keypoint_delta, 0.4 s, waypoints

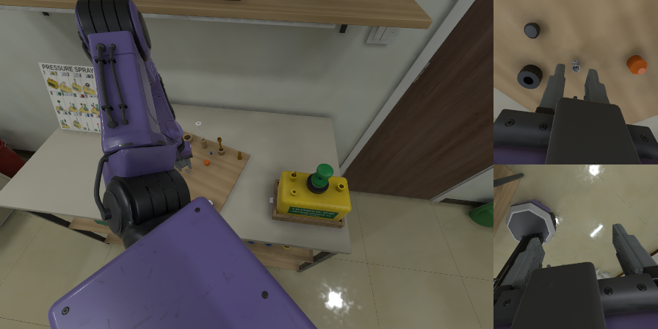R 652 281 -250, 0 100 0, 67 0 -74, 94. L -256 690 457, 0 100 0, 95 0 30, 29. Base. Head 48 56. Camera 746, 0 83 56, 100 0 0

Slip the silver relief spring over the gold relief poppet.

R500500500 L501523499501501501501501501 B500500500
